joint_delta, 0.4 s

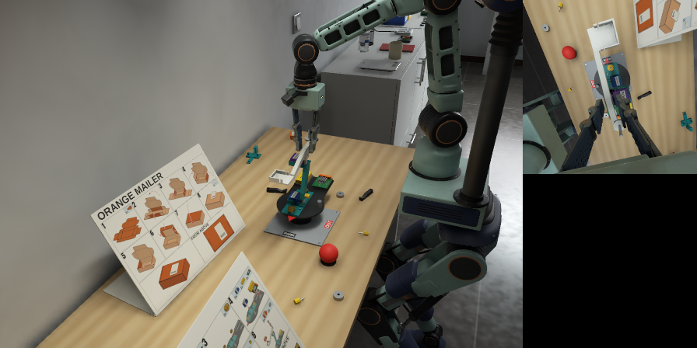R joints -27 5 -1 111 -1 65 -64, 383 169 269, 0 -1 -100, 100 0 0, 28. Torso joints 288. Base. Camera -34 1289 865, 39 -77 -50, -90 -43 -4

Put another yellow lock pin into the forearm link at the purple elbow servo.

R465511528451495546604500
